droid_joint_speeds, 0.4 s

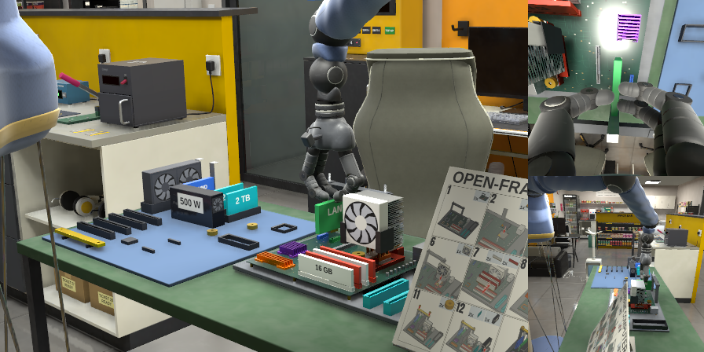R joints 90 65 -115 106 -67 -8 67, 639 -506 118, -1 -3 -100, 46 89 -3, 4, tips 0 -14 159, 15 13 160, -15 13 161. Torso joints 919. Base. Camera -962 -948 577, 91 34 -24, 34 -94 -4

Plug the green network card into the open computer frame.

[-0.01, 0.00, 0.00, -0.01, 0.01, 0.00, -0.01, 1.00, 0.000, 0.000, 0.000, 0.000, 0.000, 0.000, 0.000, 0.000, 0.000, 0.000, 0.000, 0.000, 0.000]
